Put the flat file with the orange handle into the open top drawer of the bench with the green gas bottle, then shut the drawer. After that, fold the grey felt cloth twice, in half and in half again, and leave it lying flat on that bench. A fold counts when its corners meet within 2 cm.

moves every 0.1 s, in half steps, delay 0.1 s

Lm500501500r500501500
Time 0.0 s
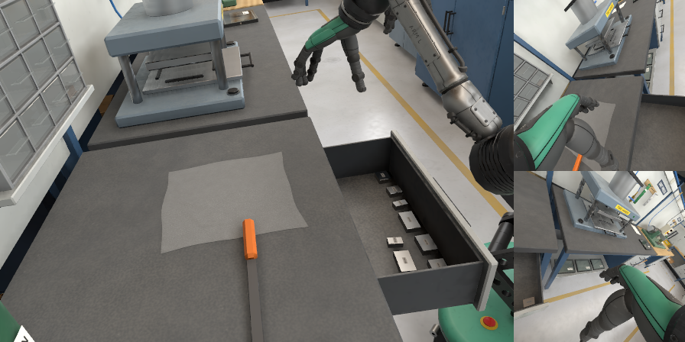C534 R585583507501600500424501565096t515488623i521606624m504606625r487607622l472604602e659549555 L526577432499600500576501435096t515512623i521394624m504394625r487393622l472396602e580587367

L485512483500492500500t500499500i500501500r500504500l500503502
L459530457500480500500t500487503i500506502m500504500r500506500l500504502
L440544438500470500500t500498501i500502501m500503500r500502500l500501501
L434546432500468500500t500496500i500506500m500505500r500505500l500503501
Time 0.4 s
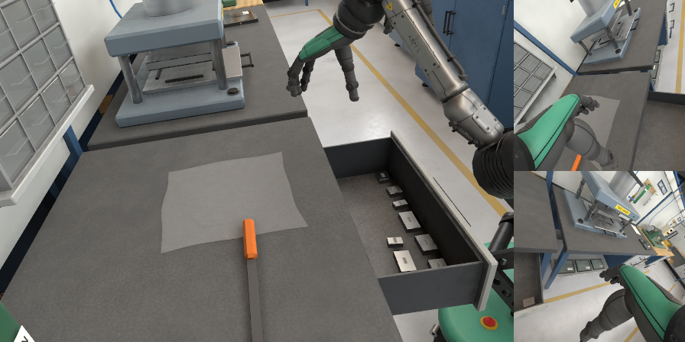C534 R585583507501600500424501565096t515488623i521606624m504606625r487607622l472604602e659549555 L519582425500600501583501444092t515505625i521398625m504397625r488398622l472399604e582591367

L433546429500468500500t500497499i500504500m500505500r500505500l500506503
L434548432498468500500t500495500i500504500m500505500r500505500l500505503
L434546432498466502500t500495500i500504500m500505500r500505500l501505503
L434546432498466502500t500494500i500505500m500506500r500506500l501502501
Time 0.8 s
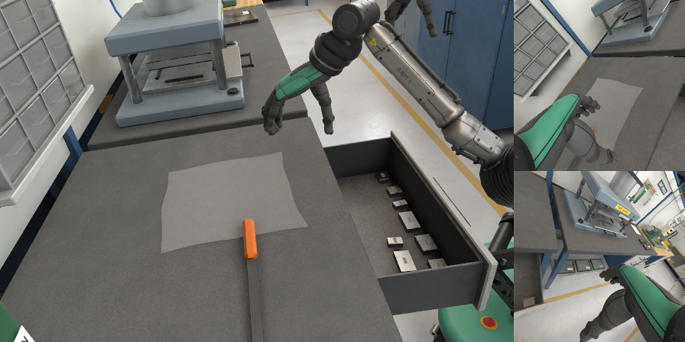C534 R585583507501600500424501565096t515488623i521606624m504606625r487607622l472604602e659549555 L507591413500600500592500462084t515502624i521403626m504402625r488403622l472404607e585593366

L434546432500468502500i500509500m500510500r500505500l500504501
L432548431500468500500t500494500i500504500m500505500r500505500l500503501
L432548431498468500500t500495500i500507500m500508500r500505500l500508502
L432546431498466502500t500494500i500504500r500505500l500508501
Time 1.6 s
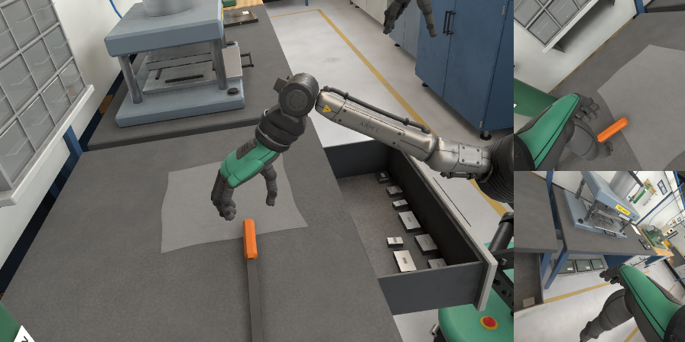C534 R585583507501600500424501565096t515488623i521606624m504606625r487607622l472604602e659549555 L480610385501600501600499506053t515487624i521419626m504420625r488418622l473418609e582591367

L494502494500496502500t500491499i500505499m500503499
Lt501479496i500512498m500506498
Lt500501500i500501500m500500501
L498518500t500503501i500499501m500499501r500503500l500502500
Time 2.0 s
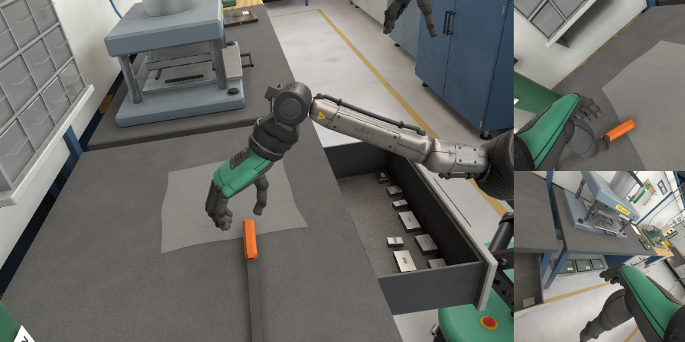C534 R585583507501600500424501565096t515488623i521606624m504606625r487607622l472604602e659549555 L479611383500600500600500510032t516473623i521428625m504425624r488422622l472420609e581590367

L496548498t499508502i500498501m500500501l500503500
L494564496500502500500m500502500
L496558496
L498546498
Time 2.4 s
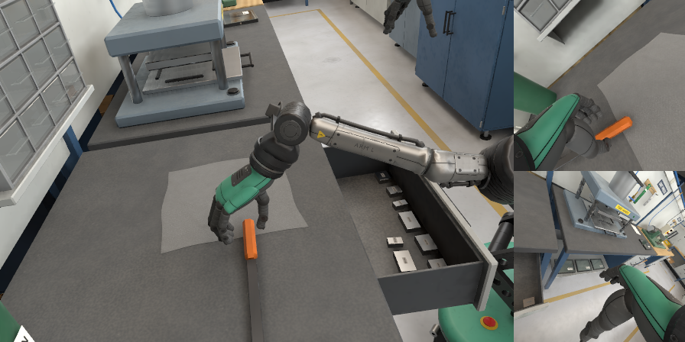C534 R585583507501600500424501565096t515488623i521606624m504606625r487607622l472604602e659549555 L478620383500600501600500509041t515481624i521426626m504425625r488425622l472423609e582593368

L500538500
L500524500
L502512500
hold
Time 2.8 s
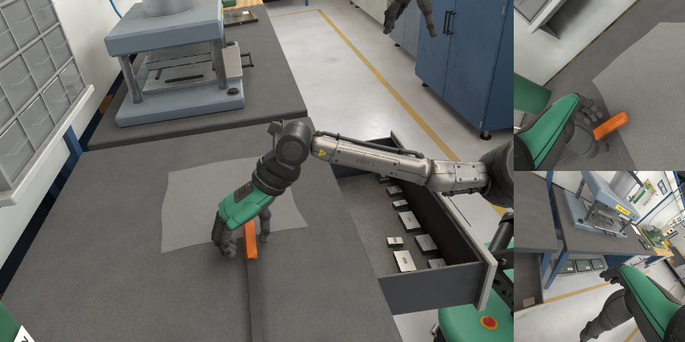C534 R585583507501600500424501565096t515488623i521606624m504606625r487607622l472604602e659549555 L477627382500600500600500509041t515481625i521426626m504425625r488425622l472423609e583595369

L500498500t500499500i500501500m500501500
Lt500495500i500506500m500505500r500505500l500504500
hold
Lt500495500i500506500m500505500r500505500l500505500
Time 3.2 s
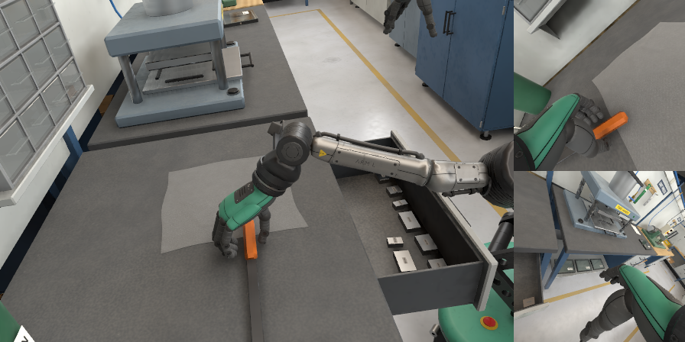C534 R585583507501600500424501565096t515488623i521606624m504606625r487607622l472604602e659549555 L477627382500600500600500509035t515479625i521429626m504428625r488427622l472425609e584596369

Lt500495500i500506500m500505500r500505500l500505500
Lt500495500i500506500m500505500r500505500l500505500
Lt500498500i500506500m500505500r500505500l500505500
Lt500501500i500506500m500505500r500505500l500505500
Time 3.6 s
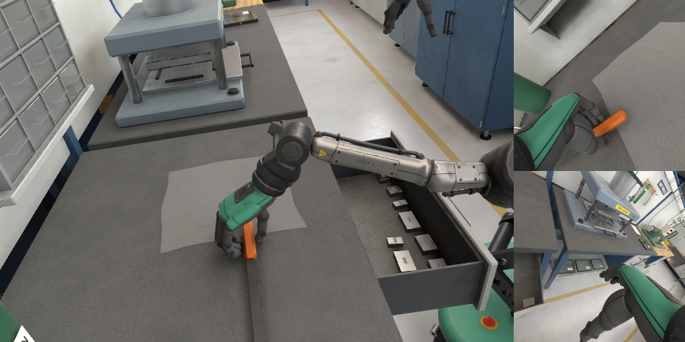C534 R585583507501600500424501565096t515488623i521606624m504606625r487607622l472604602e659549555 L477627382500600500600500509022t515473625i521437626m504435625r488434622l472432609e583596369

Lm500505500r500505500l500505500
Li500500499m500505500r500505500l500506500
Lm500505500r500505500l500506500
Lt500497500i500501500m500501500r500506500l500506500
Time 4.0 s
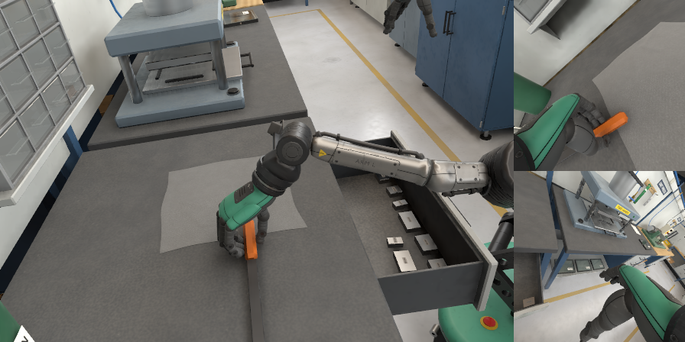C534 R585583507501600500424501565096t515488623i521606624m504606625r487607622l472604602e659549555 L477627382500600500600500509021t515476625i521440625m504440626r488440622l472438609e583596369

Lt501488498i500507499m500502499r500506500l500505500
Lt502479494i500511497m500503498r500502499
Lt502474492i499513496m500506497r500504498
L500484500t501476492i499513495
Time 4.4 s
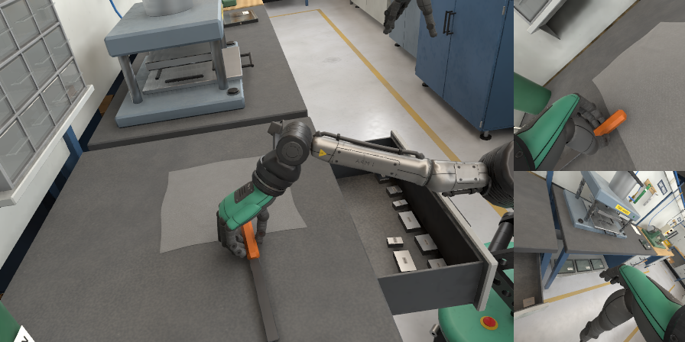C534 R585583507501600500424501565096t515488623i521606624m504606625r487607622l472604602e659549555 L477627382500600500600500509017t516473625i521441626m504441625r487443622l472444609e583596369

L500456500t501475492i499515495m500507497l501502500
L500434500
R502498500 L502428500
L502448500
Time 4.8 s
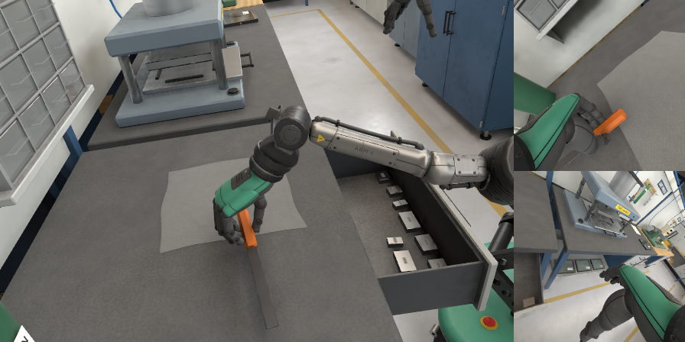C534 R584583507501600500424501565096t515488623i521606624m504606625r487607622l472604602e659549555 L477618382500600500600500509016t516473625i521441626m504442625r487444622l473446609e582593369

L500474500
L500494500
hold
Lt500475492i499515494
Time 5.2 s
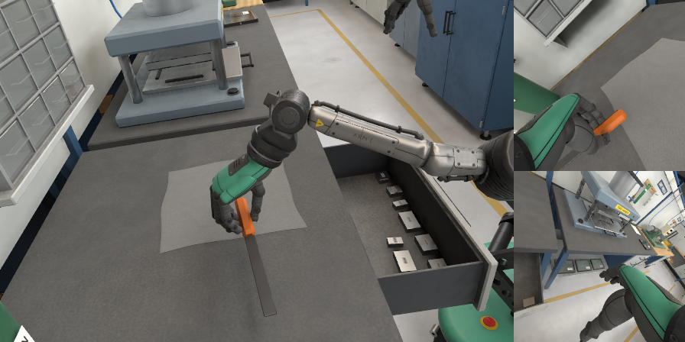C534 R585583507501600500424501565096t515488623i521606624m504606625r487607622l472604602e659549555 L477613382500600500600500509016t516473625i521441626m504442625r487444622l473446609e581591368

L521498521500504500500
L553494554500510500500
L577494575500514500500
L585492582498514500500
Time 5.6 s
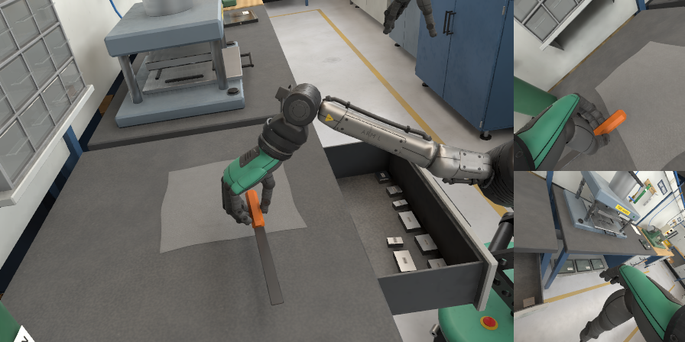C534 R585583507501600500424501565096t515488623i521606624m504606625r487607622l472604602e659549555 L486613391500600500600500503016t515473625i520441626m504442625r487444622l473446609e586596367

L585492584500516500500
L585492584500516498500e530526496
L585496584500516498500t499475492e528522496
L583500584500516498500e524520500
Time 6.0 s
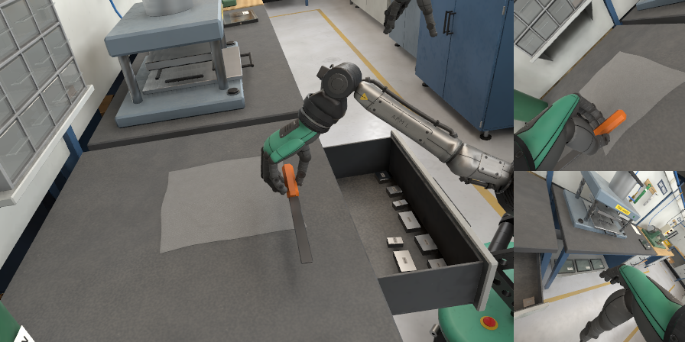C534 R585583507501600500424501565096t515488623i521606624m504606625r487607622l472604602e659549555 L501612406499600500600501494016t515473625i520441626m504442625r487444622l473446609e591601367

L583508584502514498500e524522504
L583514584500512498500e520520503
L581520585500512498500e518518505
L579524583500510498500e514516507
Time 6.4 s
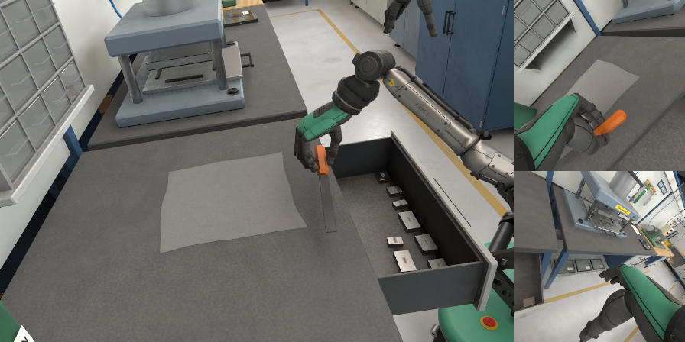C534 R585583507501600500424501565096t515488623i521606624m504606625r487607622l472604602e659549555 L518614423499600499599500485016t515473625i520441626m504442625r487444622l473446609e596605367

L579528583502510500500e512514507
L579530583500510500500
L575538579500510498500
L567550571500510498500
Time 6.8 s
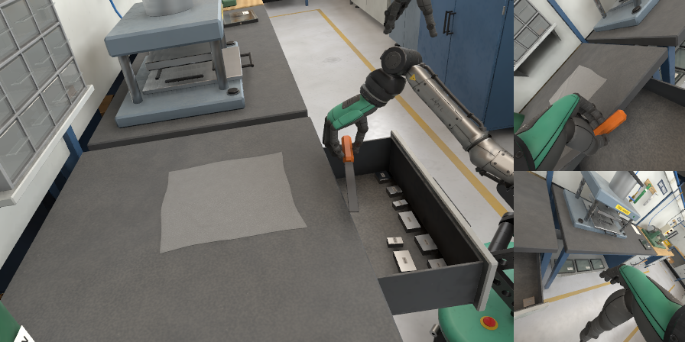C534 R585583507501600500424501565096t515488623i521606624m504606625r487607622l472604602e659549555 L536621442500600499597500477016t515473625i520441626m504442625r487444622l473446609e598609369

L553574552502508500500
L534596528
L517610511
L510614503
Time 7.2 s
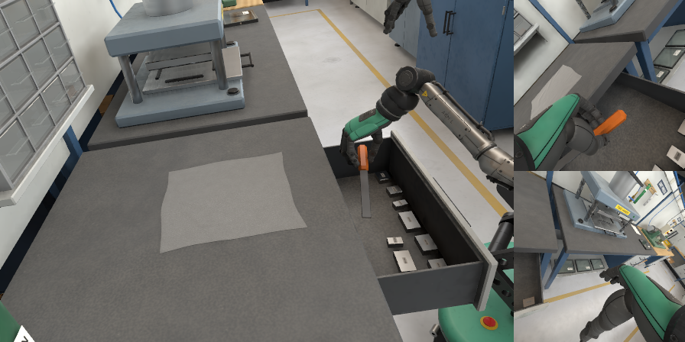C534 R585583507501600500424501565096t515488623i521606624m504606625r487607622l472604602e659549555 L543636449500600500596500474016t515473625i520441626m504442625r487444622l473446609e603612369

L508616499
L508616499t498475492m501506498e532510498
L506600498
L504574498500500500500
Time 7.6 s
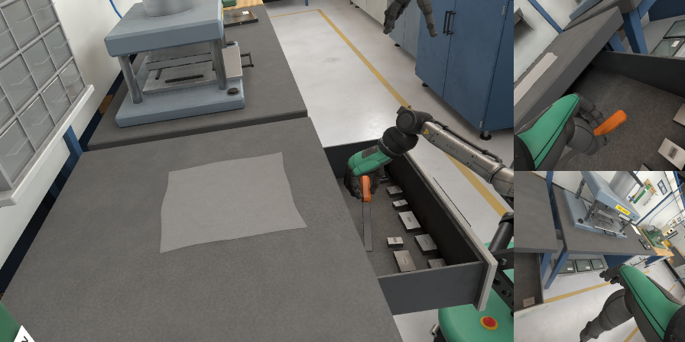C534 R585583507501600500424501565096t515488623i521606624m504606625r487607622l472604602e659549555 L545662449500600500596500474016t514473625i520441626m504442626r487443622l473446609e613615369

L502552500
L500542500t499476493
L498528500t499488497i500507498m500503499r501502499
L500514500t500499500i500499500m500499500r500499500
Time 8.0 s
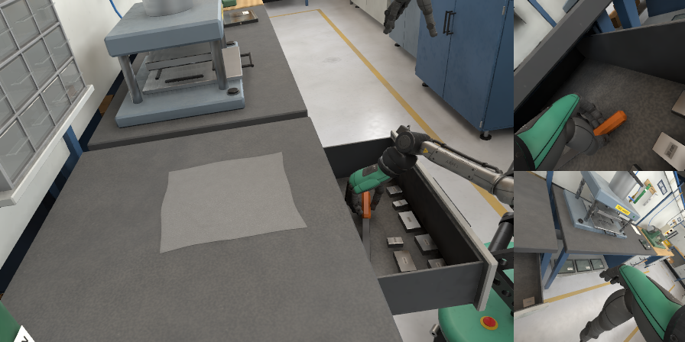C534 R585583507501600500424501565096t515488623i521606624m504606625r487607622l472604602e659549555 L545672449500600500596500474017t514474625i520442626m504442626r487443622l473446609e615617370

Lt500501500l500499500
Lt500501500i500498500m500498500r500498500l500498500
Lt500501500i500498500m500498500r500498500l500497500
Lt500503500i500497500m500497500r500497500l500496500
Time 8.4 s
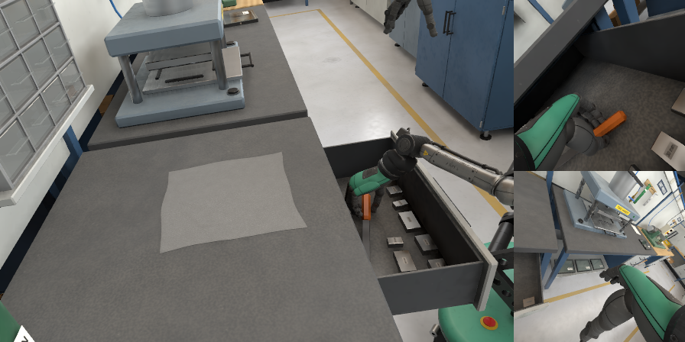C534 R585583507501600500424501565096t515488623i521606624m504606625r487607622l472604602e659549555 L545672449500600500596500474021t514476625i520439626m504440626r487441622l473445609e615617370

Lt500503499i500497500m500497500r500497500
Lt500502500i500497500l500498500
Lt500499500
Lt501497500i500497500m500497500r500496500l500496500
Lt501500500i500493500m500493500r500491500l499487500
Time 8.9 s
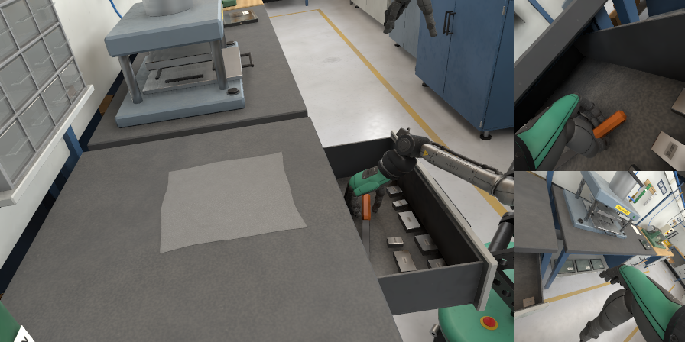C534 R585583507501600500424501565096t515488623i521606624m504606625r487607622l472604602e659549555 L545672449500600500596500474027t514478625i521436626m504437626r487438622l473441609e615617370

Li500494500
Lt501501500l500491500
hold
Lt500499500
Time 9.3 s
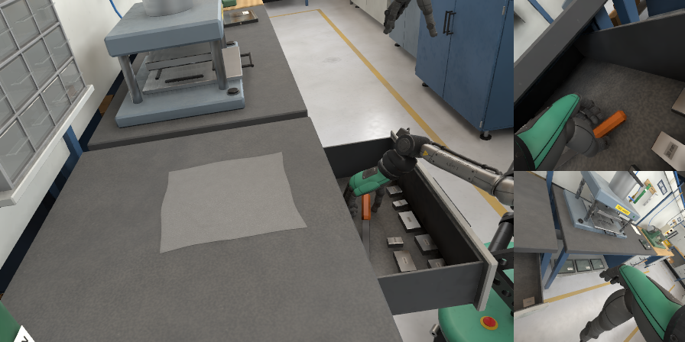C534 R585583507501600500424501565096t515488623i521606624m504606625r487607622l472604602e659549555 L545672449500600500596500474033t515477625i521429626m504430626r487429622l472428610e615617370

L500498500
L498476500
L496440500
L494414500
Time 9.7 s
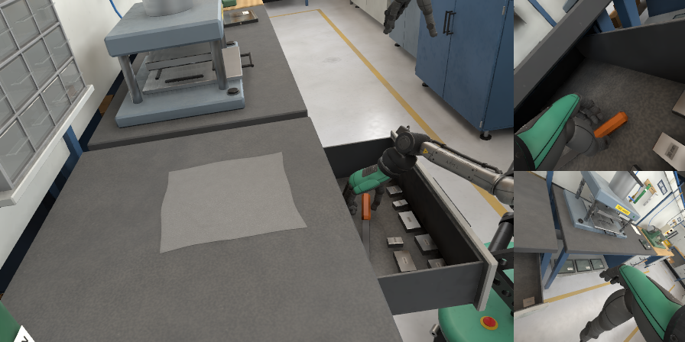C534 R585583507501600500424501565096t515488623i521606624m504606625r487607622l472604602e659549555 L545669449500600500596500474032t515477625i521429626m504430626r487429622l472427610e614617370

L494408500t500498500i500502500m500502500r501502500
L502406506500496504500t500495499i500503499m500502499r501503500l500502500e476490498
L513402513499488512500t501491498i500505499m500503499r500505500l500505500e481500511
L521398517499480516500t500498500i500501500m500501500e484510523
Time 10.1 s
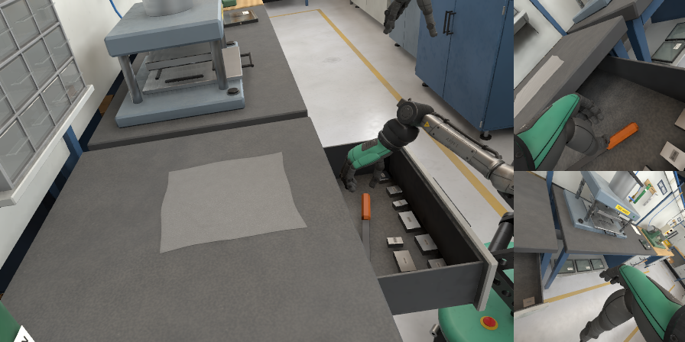C534 R585583507501600500424501565096t515488623i521606624m504606625r487607622l472604602e659549555 L544650450498600500597502476027t515473624i521432625m504432625r488431622l472428610e611614369

L525398520501478518500t501494499i500504500m500502500e480516535
L519424517501484514500t500502501i500501500m500502500
L509464509500492506500t500495499i500503499m500502499
Lt501488497i500506499m500504499
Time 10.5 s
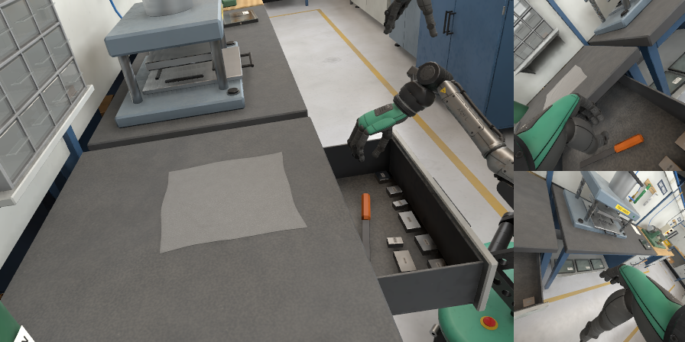C534 R585583507501600500424501565096t515488623i521606624m504606625r487607622l472604602e659549555 L548633453487599500598513488020t516470624i520435625m504434625r487434622l472432610e607617374

Lt500502500i501499500m500501500
Lm500499501
Lt499509502i500497501
L510502507500498502500t499501501i500502501m500502500r500503500l500503500
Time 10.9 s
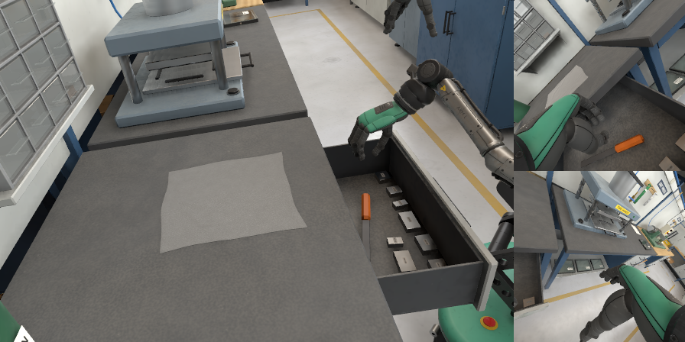C534 R585583507501600500424501565096t515488623i521606624m504606625r487607622l472604602e659549555 L548632453487599499598513488021t515470624i521435625m504435625r487434622l472432610e606617375

L540504529499490510500t500497500i500501500m500501500
L575506553499480518500t501489498i500504499m500503499r500505500l500505500
L594504568500476524500t500499500i500502500m500501500
L596504570500476524500t500497499i500503500m500501500r500504500l500504500e550552591
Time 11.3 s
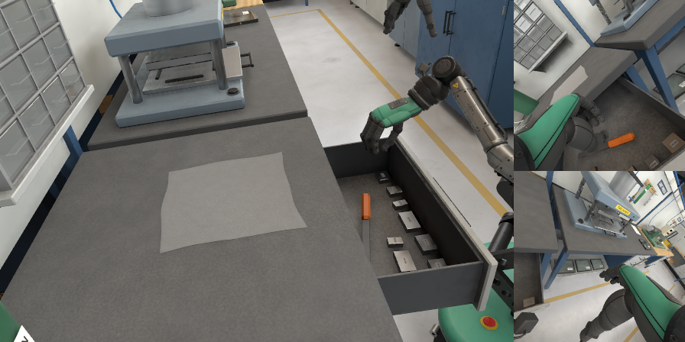C534 R585583507501600500424501565096t515488623i521606624m504606625r487607622l472604602e659549555 L560633462477597497597523500011t516464623i521438625m504437625r487439622l472437610e608623384

L596506568500476524500t499502501i500501500m500502500e587552602
L596508568499476522500t500499501i500504500m500504500r500505499l500505500e606542601
L594510566498476524500t500499501i500504500m500504500r500506499l500506500e592526592
L586520560501478522500t500496500i500504500m500504500r500506500l500506500e585512576
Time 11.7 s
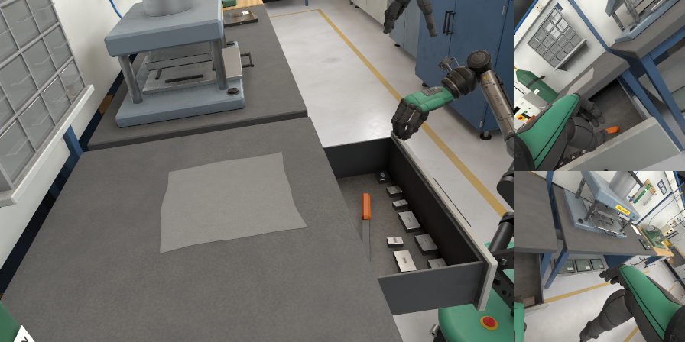C534 R585583507501600500424501565096t515488623i521606624m504606625r487607622l472604602e659549555 L577634474464593492592537514010t515465624i521441625m504440625r487443622l472442610e622630399

L561552542501486516500t500495500i500505500m500505500r500505500l500504499e562504538
L537586522i500504500
L516606507500498502500t500496500i500505500m500505500r500501500
L506610500t500496500i500504500m500505500
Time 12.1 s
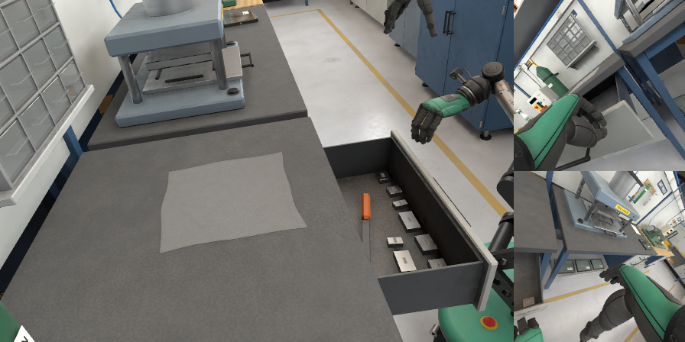C534 R585583507501600500424501565096t515488623i521606624m504606625r487607622l472604602e659549555 L588650482456589489586546522000t515460624i521447625m504446625r487449621l472447609e636632408

L496602498t500494498i500503499m500501499
L488590497t501486495i499508497m500503498
L476562496m500502499
L464536496t501497499i499503499m500500501
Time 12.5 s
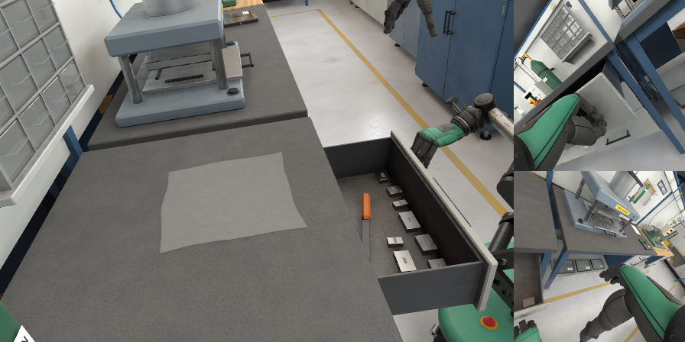C534 R585583507501600500424501565096t515488623i521606624m504606625r487607622l472604602e659549555 L586668481456589488586546522000t514456624i521448626m504449624r487449622l472447609e636632407

L448514497
L434504494t501498499i500503499e464500498
L404500492m500496501e452500497
L386502491i500503499e448500499
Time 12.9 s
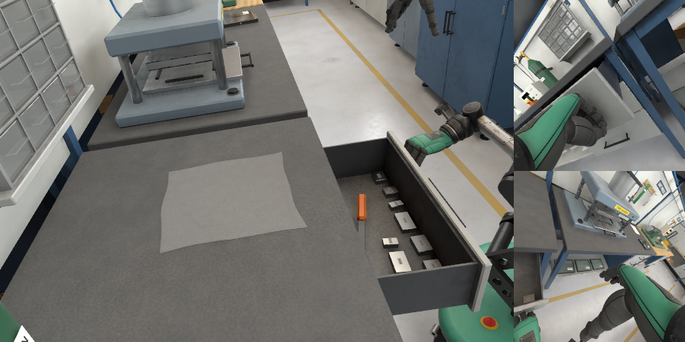C534 R586583507500600500424500565096t515488623i521606624m504606625r487607622l472604602e659549555 L578670481455588488585547523000t515459624i521448626m504455623r487449622l472447609e633632407

L380502490e442498498
L380502490e434494498
L383502488e438492500
L386502490e446492502
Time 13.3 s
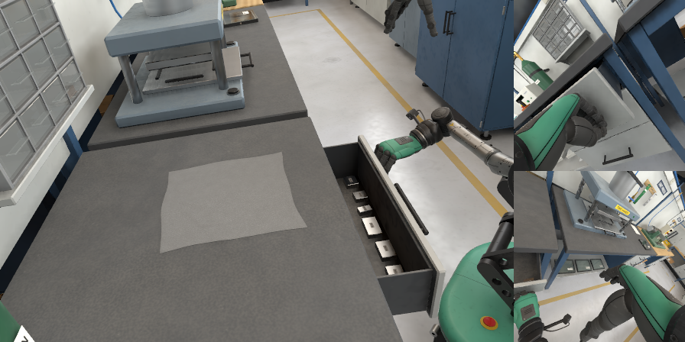C534 R585583507500600500424501565096t515488623i521606624m504606625r487607622l472604602e659549555 L557670479454588488585547523000t515459624i521449625m504454623r487449622l472447609e622631407

L388502491e449490507
L386502490
L385502488
L393502489
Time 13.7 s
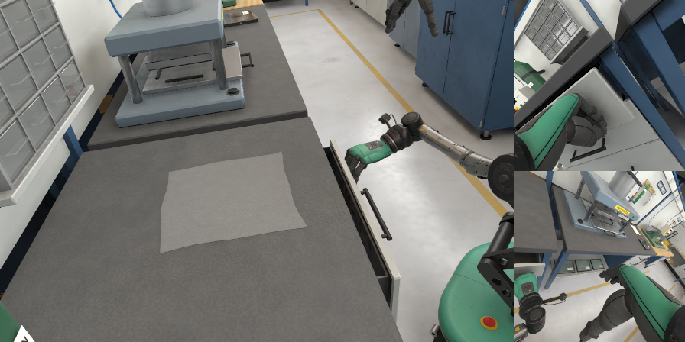C534 R585583507500600500424500565096t515488623i521606624m504606625r487607622l472604602e659549555 L535670477454588488585547523000t515459624i521449625m504454623r487449622l472447609e610629410

L428502493
L464502496
hold
hold
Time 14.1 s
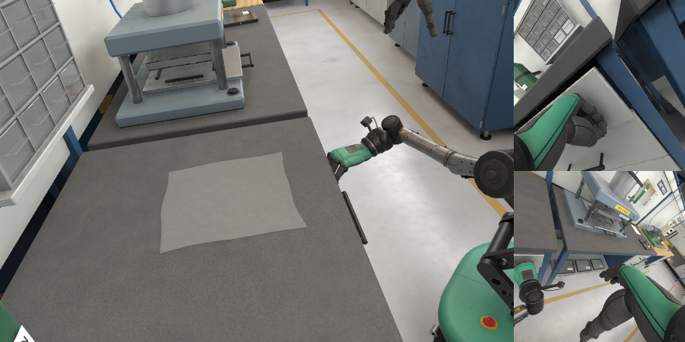C534 R585583507500600500424501565096t515488623i521606624m504606625r487607622l472604602e659549555 L527670477455588489585547523000t515459624i521448625m504453624r487449622l472447609e607628411

L490500497
L486500497
L484500497
L480500497
L478500497
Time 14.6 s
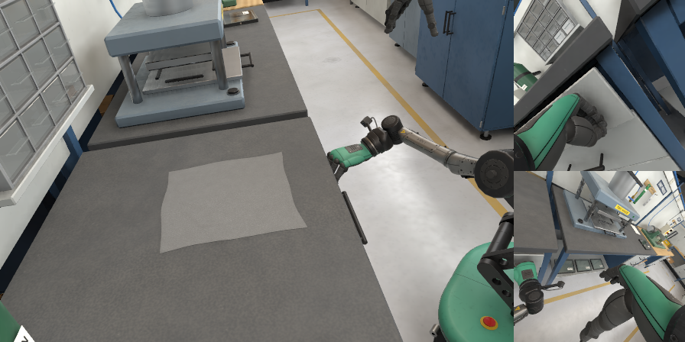C534 R585583507500600500424500565096t515488623i521606624m504606625r487607622l472604602e659549555 L526670477454588489585547523000t515459624i521448625m504454623r487449622l472447609e607628411

L476500496
L476500496
L476500496
L476500496
